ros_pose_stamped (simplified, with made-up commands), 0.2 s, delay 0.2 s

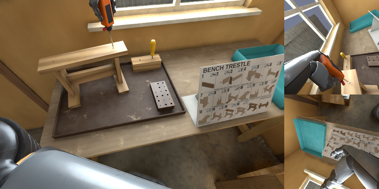R 611 -428 1240, 100 3 1, 1 0 -100, 90, tips 17 -7 124, 28 99 125, 6 100 124, -17 101 121. L 618 322 1237, 5 -1 -100, -90 42 -5, 35, tips 20 -21 123, 26 -73 124, 6 -71 124, -14 -67 121. Base. Camera 116 19 1462, 57 17 -80, 29 -96 0
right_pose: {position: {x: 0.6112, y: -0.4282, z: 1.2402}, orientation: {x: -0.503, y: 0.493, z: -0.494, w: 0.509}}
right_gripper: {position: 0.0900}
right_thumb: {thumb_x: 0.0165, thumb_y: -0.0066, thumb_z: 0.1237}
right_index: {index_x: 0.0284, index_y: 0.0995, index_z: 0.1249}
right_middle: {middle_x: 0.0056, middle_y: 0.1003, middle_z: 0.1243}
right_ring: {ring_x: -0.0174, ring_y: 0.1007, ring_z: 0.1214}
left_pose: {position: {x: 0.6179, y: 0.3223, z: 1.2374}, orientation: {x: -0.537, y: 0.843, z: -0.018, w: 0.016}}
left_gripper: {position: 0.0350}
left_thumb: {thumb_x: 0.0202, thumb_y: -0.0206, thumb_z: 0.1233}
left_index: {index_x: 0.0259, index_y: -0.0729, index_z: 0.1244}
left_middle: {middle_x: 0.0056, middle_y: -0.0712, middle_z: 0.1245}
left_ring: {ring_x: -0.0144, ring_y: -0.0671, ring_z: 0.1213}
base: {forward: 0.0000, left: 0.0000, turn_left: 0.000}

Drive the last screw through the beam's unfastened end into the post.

right_pose: {position: {x: 0.6112, y: -0.4282, z: 1.2394}, orientation: {x: -0.503, y: 0.493, z: -0.494, w: 0.509}}
right_gripper: {position: 0.0904}
right_thumb: {thumb_x: 0.0164, thumb_y: -0.0066, thumb_z: 0.1242}
right_index: {index_x: 0.0285, index_y: 0.0995, index_z: 0.1249}
right_middle: {middle_x: 0.0056, middle_y: 0.1006, middle_z: 0.1246}
right_ring: {ring_x: -0.0177, ring_y: 0.1005, ring_z: 0.1215}
left_pose: {position: {x: 0.6207, y: 0.3243, z: 1.2145}, orientation: {x: -0.533, y: 0.846, z: -0.012, w: 0.007}}
left_gripper: {position: 0.0203}
left_thumb: {thumb_x: 0.0227, thumb_y: -0.0636, thumb_z: 0.1053}
left_index: {index_x: 0.0239, index_y: -0.0478, index_z: 0.1165}
left_middle: {middle_x: 0.0056, middle_y: -0.0560, middle_z: 0.1194}
left_ring: {ring_x: -0.0147, ring_y: -0.0670, ring_z: 0.1213}
